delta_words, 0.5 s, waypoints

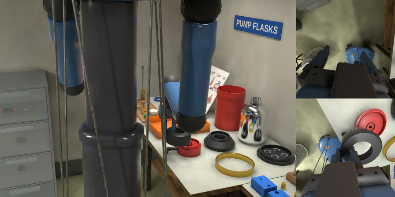R 103 620 1337, 0 100 0, 100 0 7, 28. L -330 508 1560, 0 100 0, 98 0 -19, 94. Base. Camera 735, 1 33 94, 100 -2 0

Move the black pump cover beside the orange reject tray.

R left 50 down 38 away 88 ccw 7 close 28 L left 1 B500500500
